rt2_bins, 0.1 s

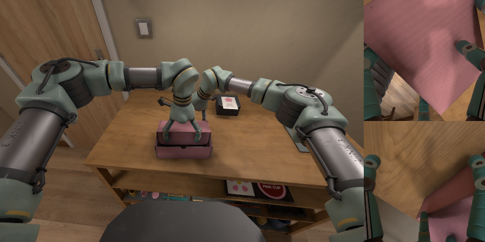R 656 -29 73, 20 34 -92, -98 2 -21, 142, tips 0 -82 147, 71 41 147, -74 42 146. L 496 6 118, 3 1 -100, 100 0 3, 112, tips 0 63 146, 55 -34 147, -55 -33 147. Base. Head 1 42. Camera 108 0 529, 74 1 -67, 2 -100 0

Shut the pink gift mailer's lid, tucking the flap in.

0 128 128 128 128 128 128 13 128 128 128 128 128 128 128 128 128 124 128 126 128 129 128 62 128 128 128 128 128 128 129 128 127 128 128 128 128 128
